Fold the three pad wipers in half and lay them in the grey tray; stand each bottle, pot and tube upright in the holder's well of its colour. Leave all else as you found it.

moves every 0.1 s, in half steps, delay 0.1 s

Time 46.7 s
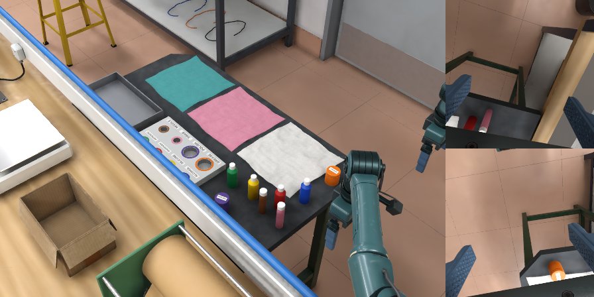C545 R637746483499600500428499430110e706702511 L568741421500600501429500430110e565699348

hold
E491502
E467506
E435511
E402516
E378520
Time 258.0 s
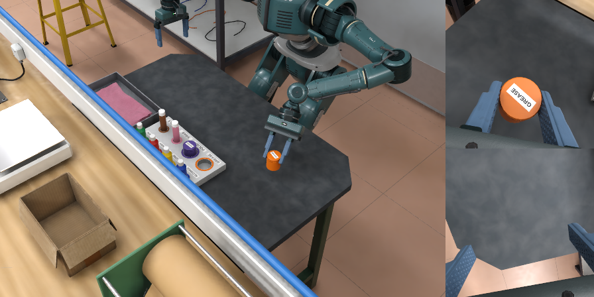C545 R452765658499599487424491436110e450713741 L536783518465571439413500550043e628725559

L433498511500512500500
L433498511500512500500
L434500512500514500500
L433500511500514500500e444486489
L433498511500514500500e447486492
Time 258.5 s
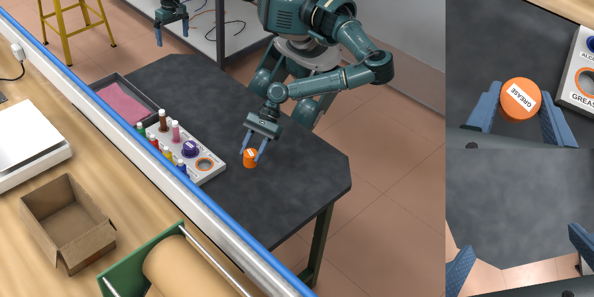C545 R452765658499599487424491436110e450713741 L518783521458571444420500560043e614722554

L433498511500512500500e443490493
L434500510500512500500e446492496
L431500507500512503500e442494498
L428502507499510502500
L430502509500510500500
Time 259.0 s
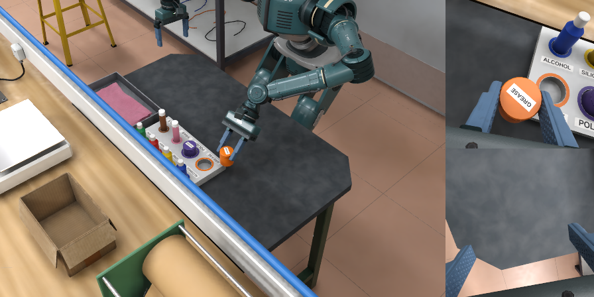C545 R452765658499599487424491436110e450713741 L497783523451571449428500569043e594720552

L433504508500510500500
L445506509500508500500
L458508509500506500500
L474512506
L485516505
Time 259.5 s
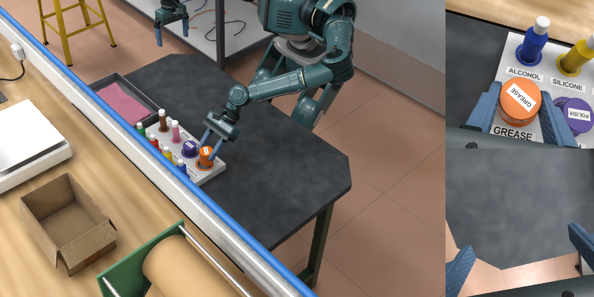C545 R452765658499599487424491436110e450713741 L484784525448571452433500574043e583721553

L493512502
hold
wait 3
L501502498
L501506498
L501508498
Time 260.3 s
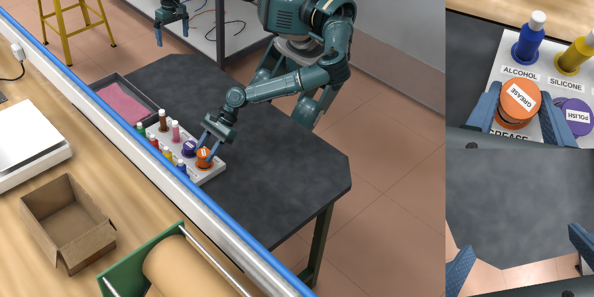C545 R452765658499599487424491436110e450713741 L482787525448571452433500574043e581722553

L500508500
L500510500
L500510500
hold
hold
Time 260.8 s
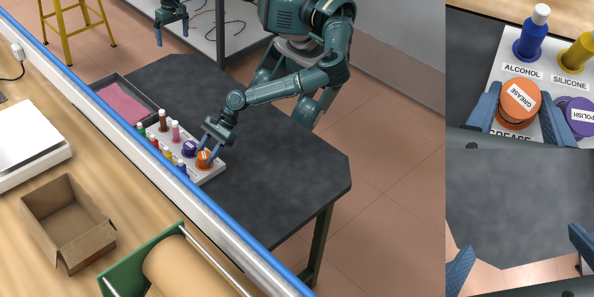C545 R452765658499599487424491436110e450713741 L483789525448571452433500574043e581724553

hold
L500506500
L500512500
L502514501e497504500
L502512501e497502500
L500508500e497502500
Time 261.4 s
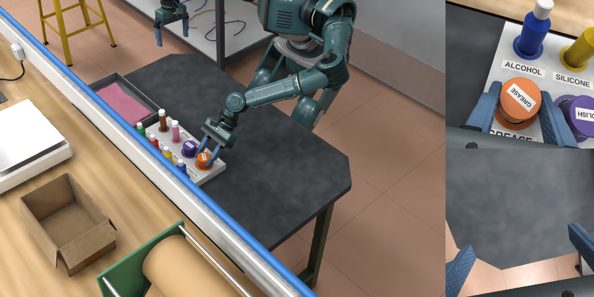C545 R452765658499599487424491436110e450713741 L483792525448571452432500574043e580725553

L500506500e497504500
L500506500e500504500
hold
hold
hold
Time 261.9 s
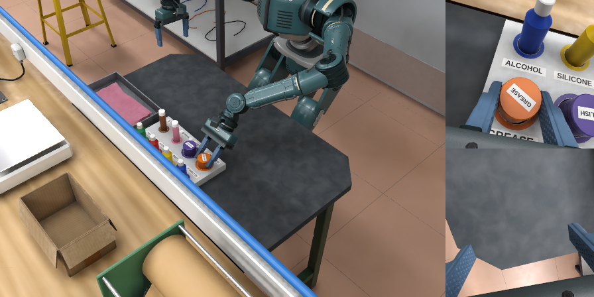C545 R452765658499599487424491436110e450713741 L483792525448570452432500574043e580725553

L500506500502502501512
hold
hold
hold
hold
hold
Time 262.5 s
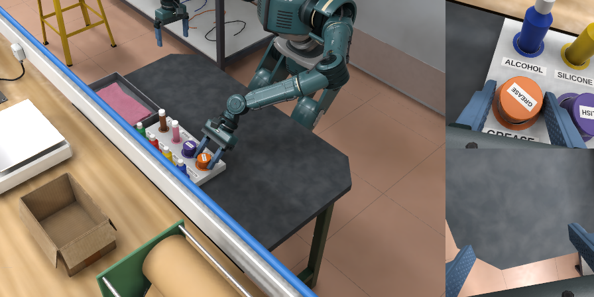C545 R452765658499599487424491436110e450713741 L483793525447570453433500574055e580725553

L505492504
L511484509
L517472517
L523466522
L530460526e530470499
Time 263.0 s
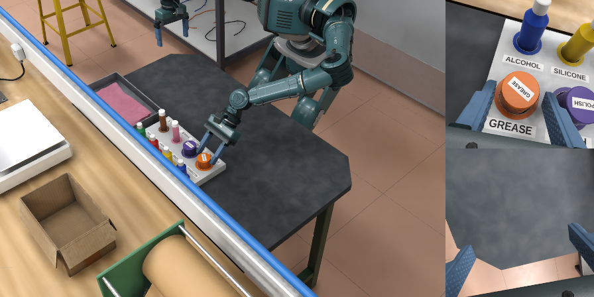C545 R452765658499599487424491436110e450713741 L485789528447570453433500574055e583724553

L536460528501498498500e535472499
L539462531504498495500e537476500
L542466528505498494540
L546470526506496492540
L549468526506496492540
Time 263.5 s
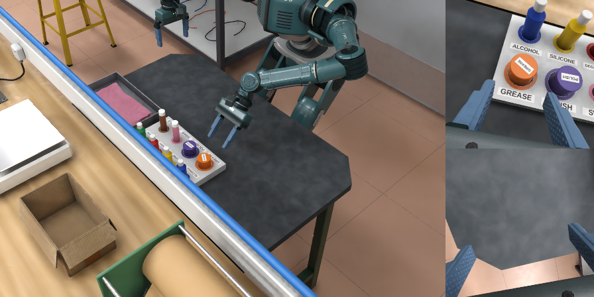C545 R452765658499599487424491436110e450713741 L496779536450573454432499573063e593717553

L553470524506496492540
L557474522505496494534
L560476519505496494500
L561478518506496492500e554494507
L558482515506498492500e550496509
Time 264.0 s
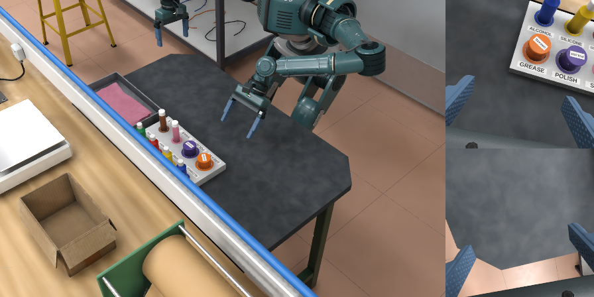C545 R452765658499599487424491436110e450713741 L513771543457579457429500570110e609714554

L552488513505498494500e545500509
L539492510504498495500
L529494506503498497500
L515498504
hold
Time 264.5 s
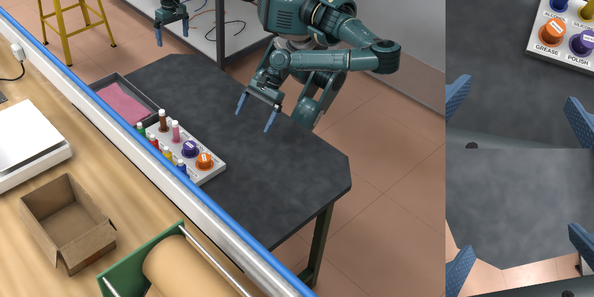C545 R452765658499599487424491436110e450713741 L522769545460582459428500569110e617715556

hold
hold
hold
hold
hold
